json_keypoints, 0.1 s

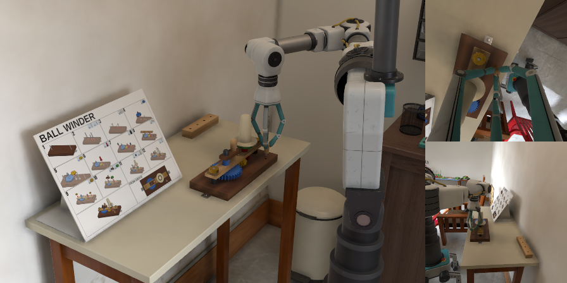R 312 -330 77, -3 0 -100, -90 43 2, 11, tips 0 -9 199, 12 7 199, -11 7 199. Base. Camera 63 1324 869, 23 -88 -43, -97 -25 1
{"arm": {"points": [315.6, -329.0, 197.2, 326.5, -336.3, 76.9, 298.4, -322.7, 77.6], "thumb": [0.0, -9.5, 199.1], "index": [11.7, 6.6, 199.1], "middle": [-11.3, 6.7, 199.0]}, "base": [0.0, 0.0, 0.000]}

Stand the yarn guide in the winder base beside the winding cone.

{"arm": {"points": [320.8, -328.2, 194.8, 323.3, -333.9, 74.6, 305.4, -325.0, 75.4], "thumb": [0.0, -3.8, 197.2], "index": [3.5, 2.2, 196.5], "middle": [-2.5, 2.5, 196.1]}, "base": [-0.2, -0.1, 0.000]}
